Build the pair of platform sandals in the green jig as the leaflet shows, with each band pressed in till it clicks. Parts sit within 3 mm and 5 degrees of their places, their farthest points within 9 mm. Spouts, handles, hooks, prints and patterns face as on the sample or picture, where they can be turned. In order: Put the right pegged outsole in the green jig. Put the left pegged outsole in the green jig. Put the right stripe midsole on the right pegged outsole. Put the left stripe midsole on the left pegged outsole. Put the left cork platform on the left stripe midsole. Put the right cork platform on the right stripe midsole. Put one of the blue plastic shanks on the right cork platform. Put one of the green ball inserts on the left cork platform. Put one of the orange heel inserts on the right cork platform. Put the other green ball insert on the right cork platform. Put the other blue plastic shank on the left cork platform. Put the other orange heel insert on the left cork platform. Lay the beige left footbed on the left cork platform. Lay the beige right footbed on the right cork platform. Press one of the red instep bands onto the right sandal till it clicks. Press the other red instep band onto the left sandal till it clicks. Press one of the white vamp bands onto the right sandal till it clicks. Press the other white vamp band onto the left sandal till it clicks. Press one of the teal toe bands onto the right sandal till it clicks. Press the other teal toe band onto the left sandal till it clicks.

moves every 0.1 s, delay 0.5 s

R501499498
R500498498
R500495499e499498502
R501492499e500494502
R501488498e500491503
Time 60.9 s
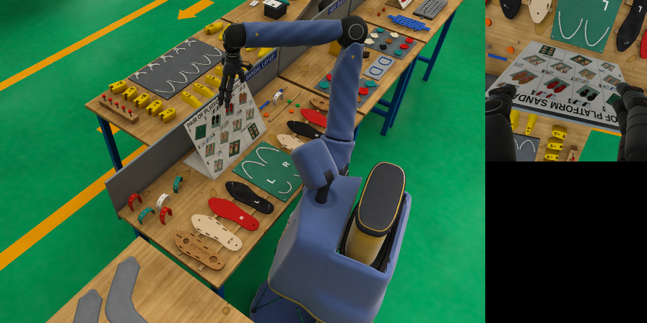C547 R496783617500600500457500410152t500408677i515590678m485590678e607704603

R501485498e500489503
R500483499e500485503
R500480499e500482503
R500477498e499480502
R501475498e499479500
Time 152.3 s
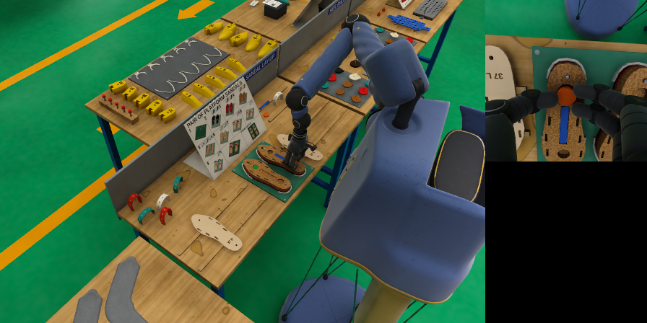C547 R566854575500600500439500421019t500478659i515519660m485519660e627731655

R499503500t500502499i500498499m500498499
R500503499t500499500i500501500m500501500
Rt500498500i500502500m500502500
Rt500496500i500504500m500504500
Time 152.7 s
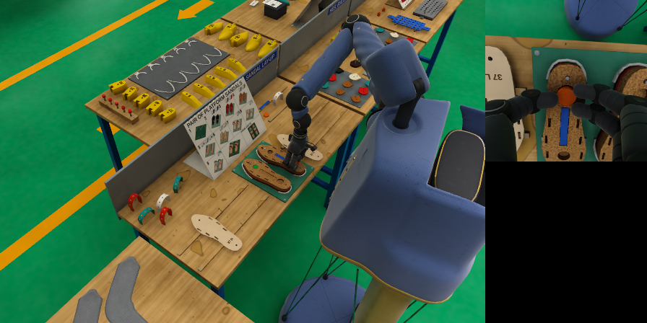C547 R566855575500600500439500421019t500478659i515519660m485519660e627731655

Rt500497500i500504500m500505500
Rt500499500m500503500
hold
hold
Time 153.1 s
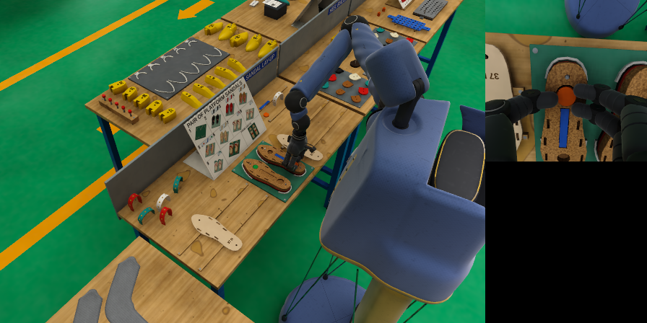C547 R566857575500600500439500421019t500477658i515520661m485519660e626733655

R501493499
R501488501
R502487510
R503489521m500501500
R504493534
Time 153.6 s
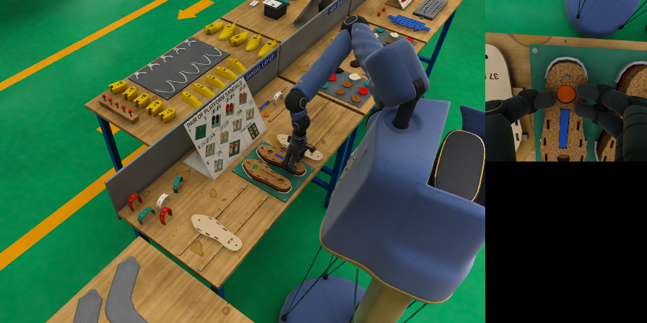C547 R566857575500600500439500421026t500474658i515524661m485523660e626733655

R505497544e551492499
R506500549e550492497
R506500550
R506500550
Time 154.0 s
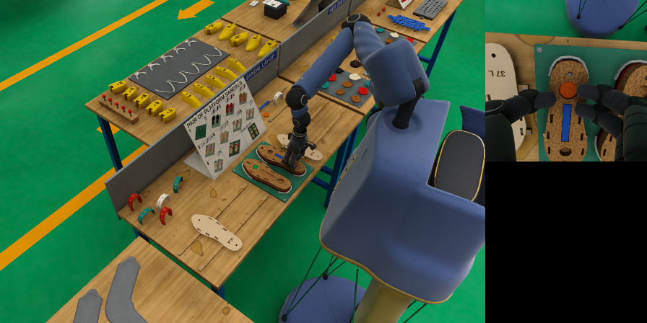C547 R566853577500600500439500421026t500475658i515524661m485523660e630731655

R506500550
R506500550
R507500550
R507500550
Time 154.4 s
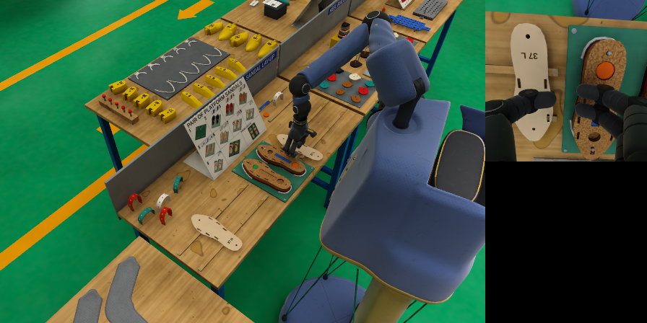C547 R568852596500600500439500421027t500475658i515524661m485524660e649727655

R506499550e518496496
R506500551
R505500551
R506500550
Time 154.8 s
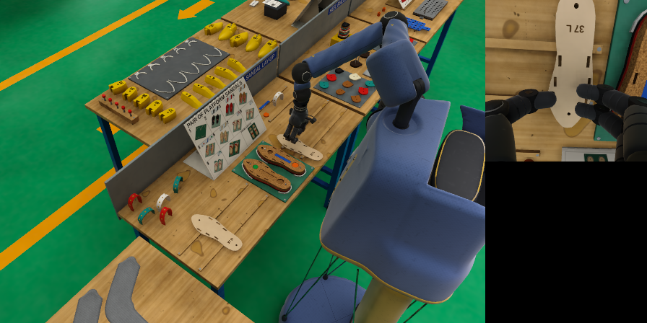C547 R571852619500600499439500421027t500475658i515524661m485524660e665727652

R506499550
R506499550
R506500550
R506500549501499500500
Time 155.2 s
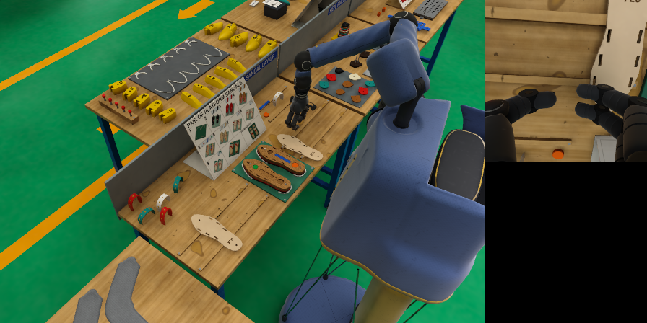C547 R574853642500600499439500421027t500475659i515524661m485524660e673725650

R506500546e492498503
R505502538e491498502
R503505527e490500502
R503508513
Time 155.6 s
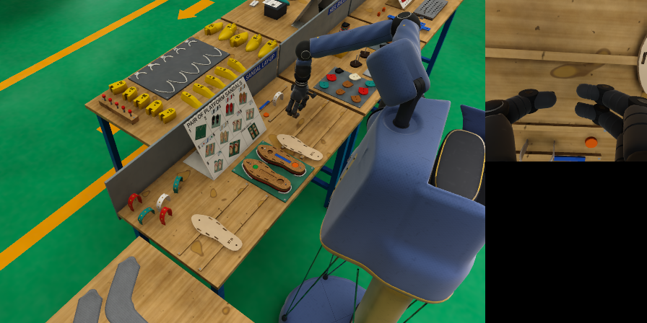C547 R577854665500600499439500421027t500475659i515524661m485524660e676726649

R501509503
R500505499
hold
hold
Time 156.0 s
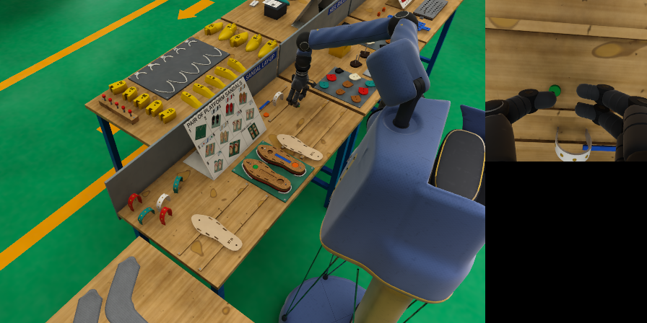C547 R580855685500600499440499420027t500475659i515524661m485524660e673725650

R501502498
R502507499
R502511499
R502513499t500504500i500495500m500495500
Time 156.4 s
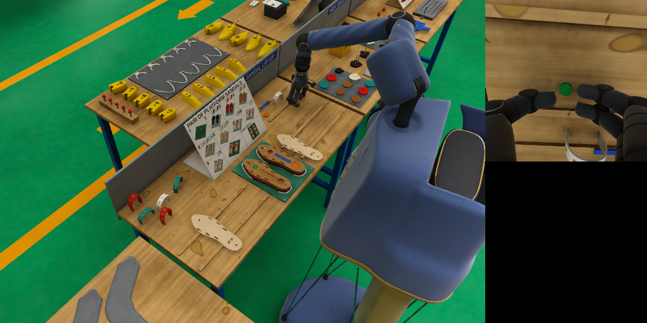C547 R580859689500600500439500420027t500475659i515524661m485524660e671726651

R502511499t500505500
R501508499i500494500m500495500
R501503499501500501500t500503500i500494499m500495499
Rt500503500i500495500m500495500
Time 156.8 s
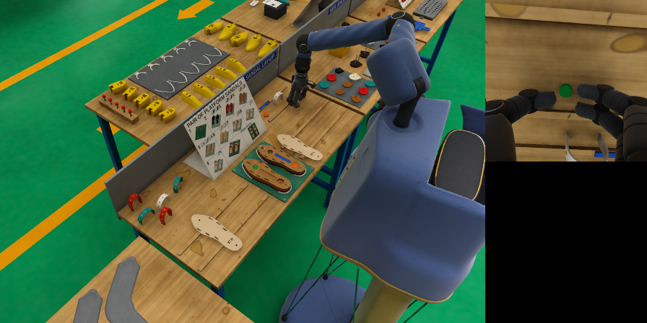C547 R581861689500600500439500420027t500475659i515524661m485524660e670726651

Ri500495500m500495500
Rt500498500i500501500m500495500
R500498499t500500499i500499500m500500499
R501496499
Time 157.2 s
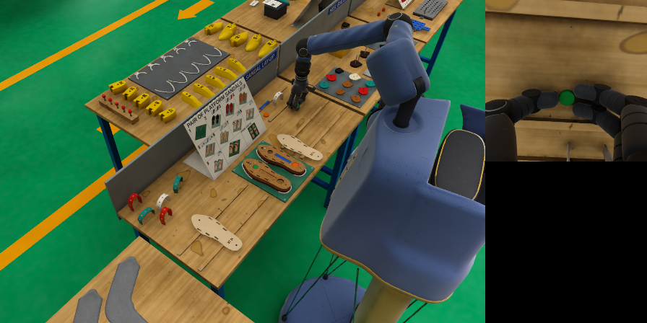C547 R581866689500600500439500420018t500479658i515519660m485520660e669728651

R501494499t500503500i500498500
R500492499t500502500m500499500
hold
hold
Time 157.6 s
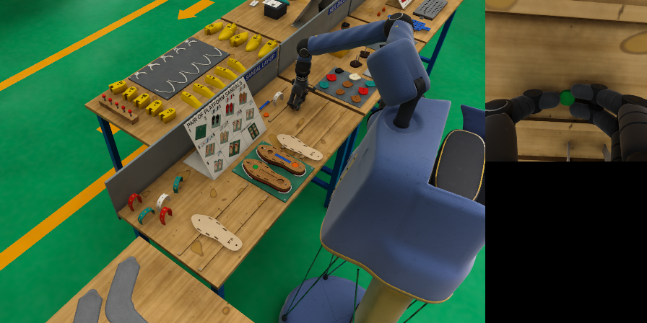C547 R581866689500600500439500420013t500480658i515516660m485516660e669728651

Ri500498499
hold
R501497498
R500492497
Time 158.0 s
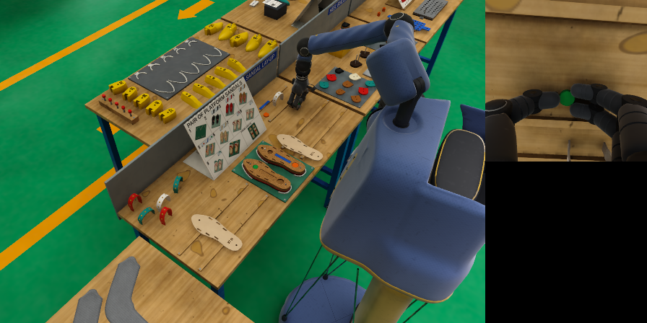C547 R581865689500600501439500420013t500480658i515516660m485517659e670727651

R499486495
R493480484
R487479470
R483484459
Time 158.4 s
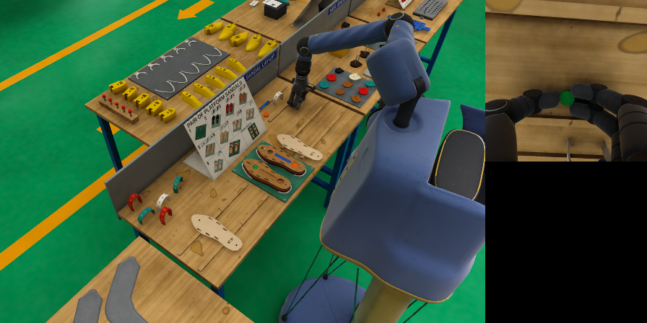C547 R581864689500600500439500420013t500480658i515515660m485516660e670727651

R480491452e490498503
R478495449e483498505
R477496449499500500500e481499505
R478496449
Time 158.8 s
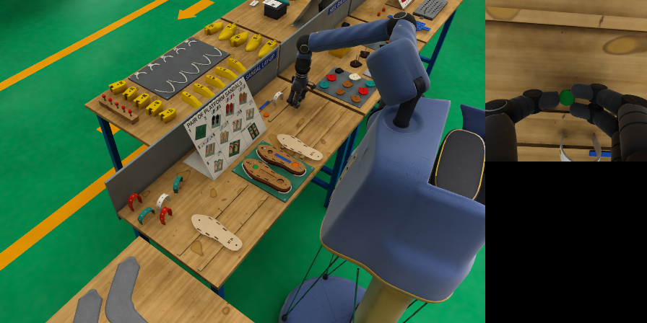C547 R579858685499600501439500420013t500480658i515515660m485516660e672726650

R479496449
R479496449
R479497449
R478496449
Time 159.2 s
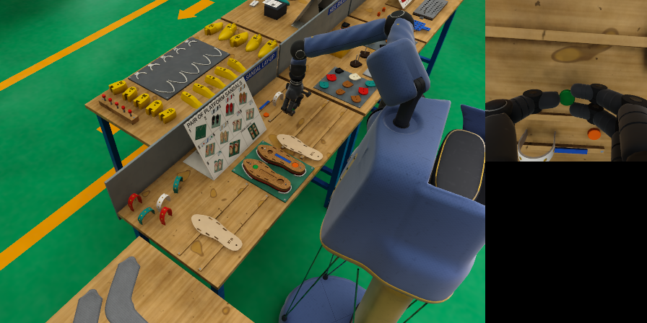C547 R570855664500600501439501420013t500480658i515515660m485516660e669725651

R478496448e465499504
R478496449499501500500e461498503
R478496450e460499502
R479497449499500500500
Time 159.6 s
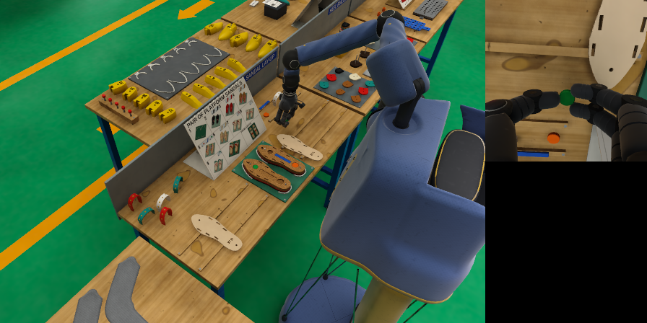C547 R560854642500600501439501421013t500480658i515515660m485516660e660726653

R479496450
R481498456
R485500463
R491504476
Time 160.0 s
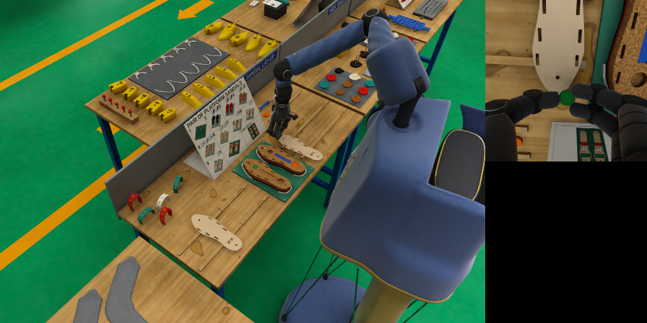C547 R550853620500600501439501421013t500480658i515515660m485516660e645726655

R496507489
R500505496
hold
hold
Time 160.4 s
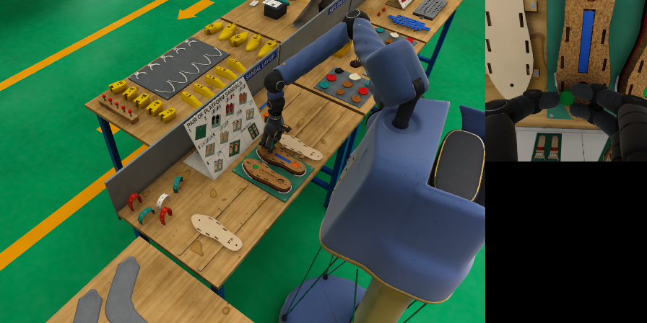C547 R540853600500600500439500421013t500480658i515515660m485516660e626727655

hold
R500500499
R500502499501500500500e497499499
R500503499t500501500i500499500m500499500
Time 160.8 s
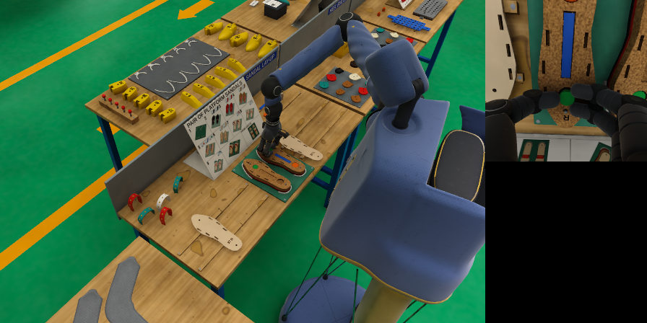C547 R539855595500600500439500421013t500480658i515515660m485516660e619729654

R500503499t500499500i500501500m500501500
Rt500498500i500502500m500502500
Rt500497500i500504500m500504500
R500499499t500497500m500503500
hold
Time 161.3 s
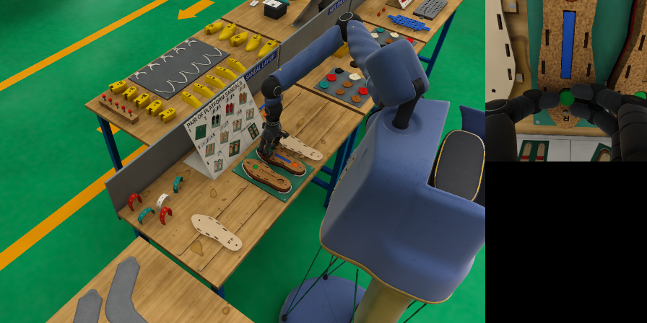C547 R539856595500600500439500421013t500480658i515515660m485516660e618729654

Rt500498500
hold
hold
R500493499i500502501
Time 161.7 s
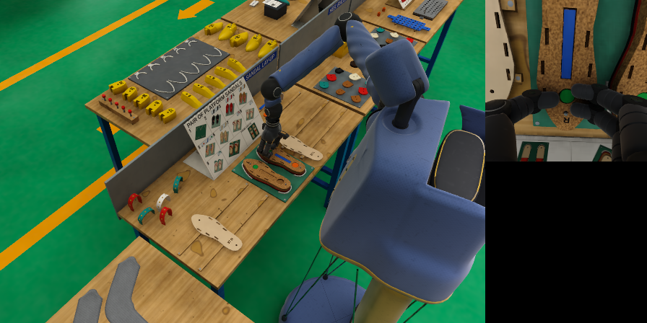C547 R539857596500600501439500421016t500478659i515517660m485518660e618729654

R501487500t500501500
R502480507500504500500t500502500i500502500m500501500
R504476516500509500500
R505481526500514500500i500500499
R506489533500517500500
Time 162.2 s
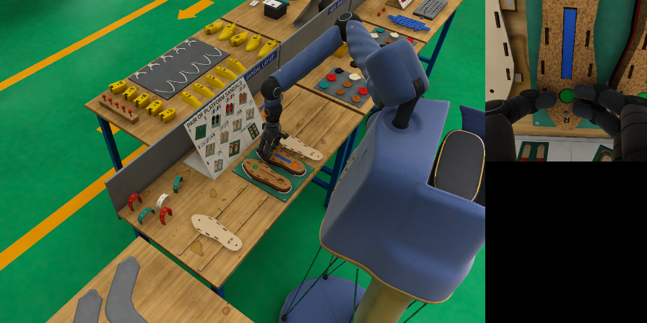C547 R539857596500600501439500421021t500476658i515519660m485519660e618729654

R507494537500518499500
R507495536501518500500
R506496536501518500500
R506496536500518500500e520495500
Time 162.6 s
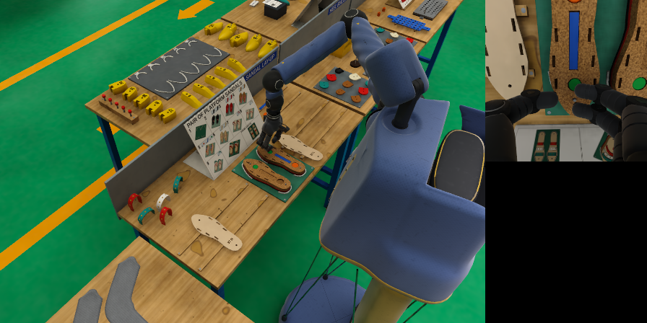C547 R540848601500600500432500427021t500477658i515521660m485520660e623726655

R506496535500517500500
R506496536501517500500
R506497536501518500500
R506496536501518500500
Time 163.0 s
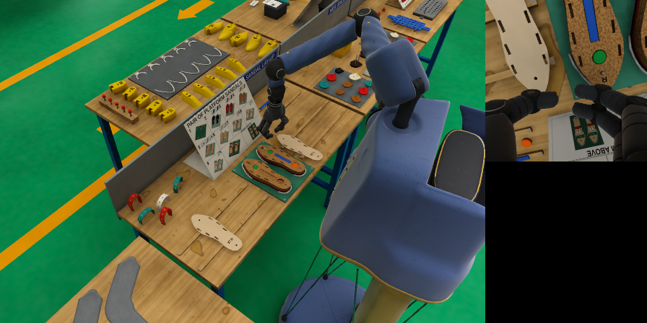C547 R543846617500600500414500448020t500478658i515521660m485520660e635725655

R505496535501518500500
R504496535500518500500e508498500
R503496535500518500500
R501495536501518500500
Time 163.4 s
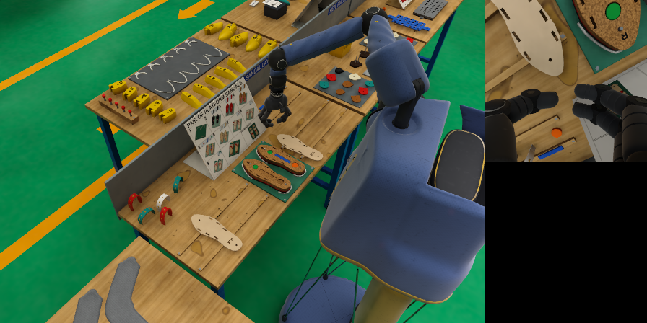C547 R545845634500600500404500473020t500478658i515521660m485520660e644724655

R499496536501517500500
R496496535501517500500
R493496535501518500500
R489496535501518500500
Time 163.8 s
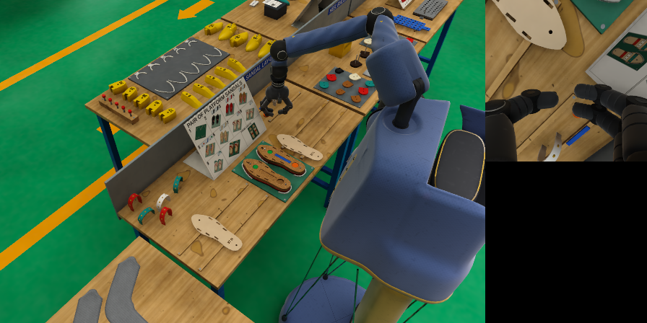C547 R547844651500600499400500501020t500478658i515521660m485520660e649723655

R484498534501518500500e476499503
R480501533501517500500
R480507527501514500500
R485514520501511500500
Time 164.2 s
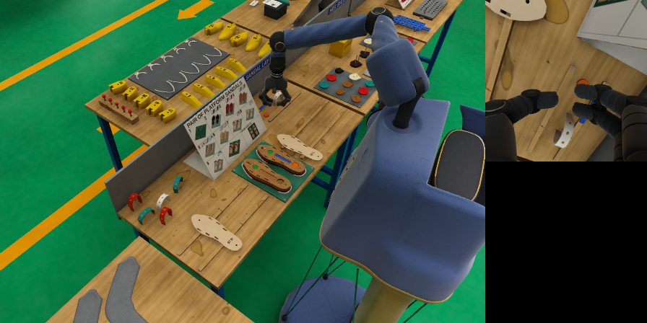C547 R546843667500600499404500528020t500478658i515521660m485520660e649724655

R491520513501507500500
R495522506501504501500
R498519501
R500513499
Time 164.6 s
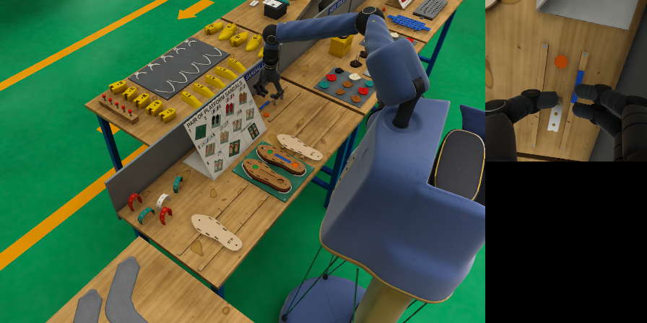C547 R539844683500600499415501553020t500478658i515521660m485520660e640723655

R500506499
hold
hold
R501498498
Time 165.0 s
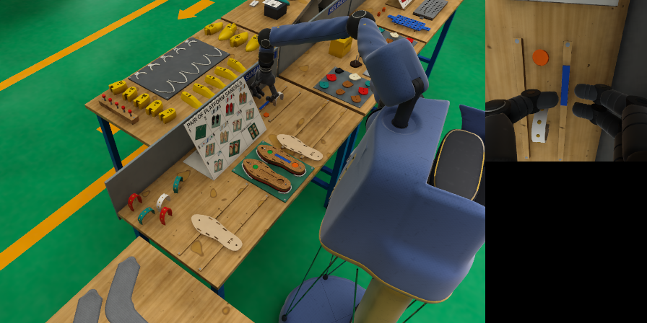C547 R535853688500600499421501561020t500478658i515521660m485520660e632727655

hold
hold
R501502499
R502506498e494502500
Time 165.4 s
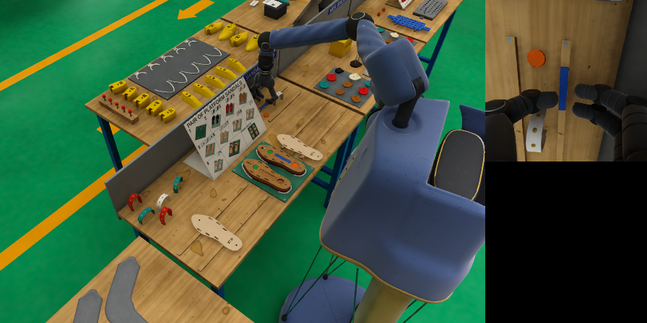C547 R535856688500600500420500561020t500478658i515521660m485520660e631729655

R503510498
R502512498501500500500t500504500i500496500m500496500
R502511499t500505500i500495500m500495500
R501507499m500495500
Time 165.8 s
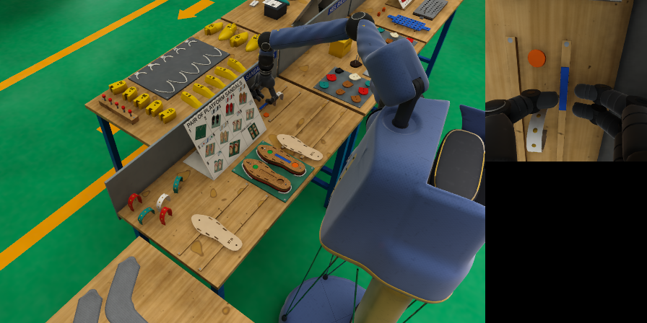C547 R535856688500600500420500561020t500478658i515521660m485520660e631729655

R500502498t500504500i500495500m500495500
R500499498t500503500i500495500m500495500
Rt500503500i500495500m500495500
Rt500501500i500495500m500498500
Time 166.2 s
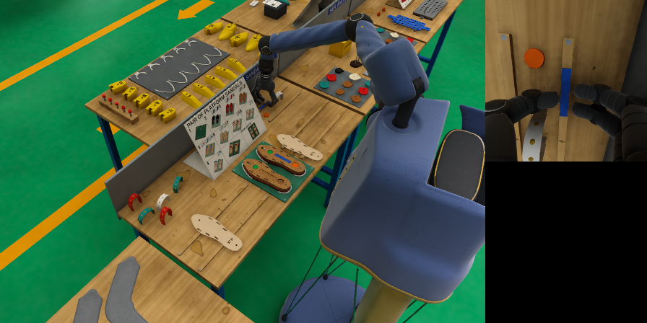C547 R535862688500600500420500560017t500479658i515519660m485519660e630730655

R501497499t500501499i500500499m500499499
R501495499t500503497i500499498m500498498
R500493499t500505497i500498498m500497498
R500493498
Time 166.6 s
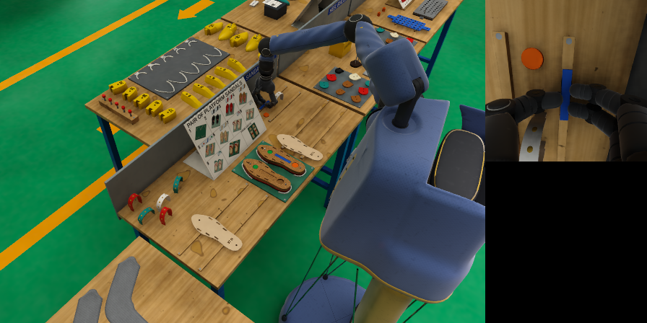C547 R535864688500600500420500561007t500484659i515513660m485513660e630731655

Ri500496498m500495498
Rt500505497
hold
hold
R501492499
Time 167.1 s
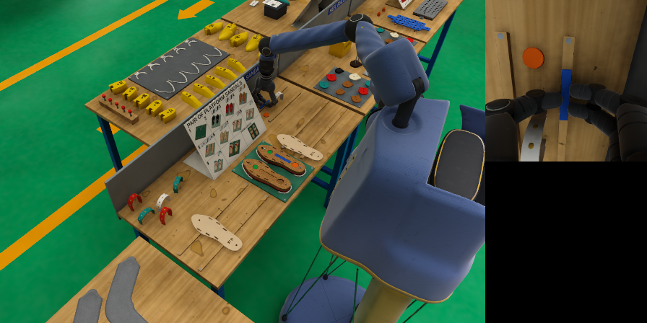C547 R535862688500600500420500561007t500484659i515513660m485513660e630731655

R501484498
R502473494500499500500
R505465488500497499500
R510464477500493499500e516486500
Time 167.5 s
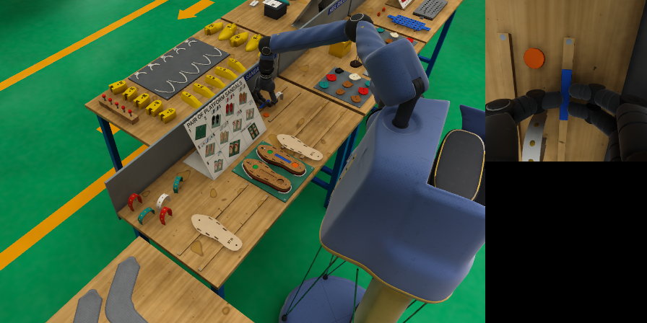C547 R535862688500600500420500561007t500484659i515513660m485513660e630731655

R515469467500489500500e522486501
R518480458500485500500
R520492452499483499500
R516499449499482499500
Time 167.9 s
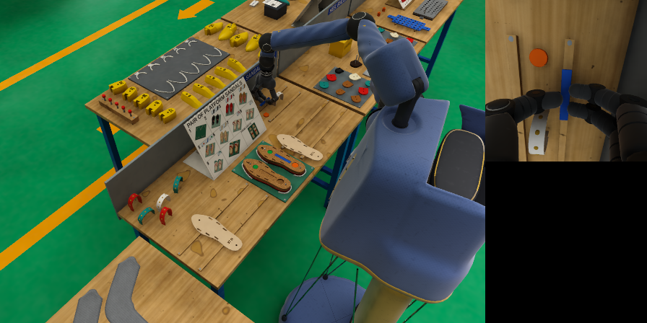C547 R536856687500600500420500560007t500484659i515513660m485513660e633729655

R511500448499482500500
R507501447499482500500
R503501446499482499500e498499500
R499501447499482499500
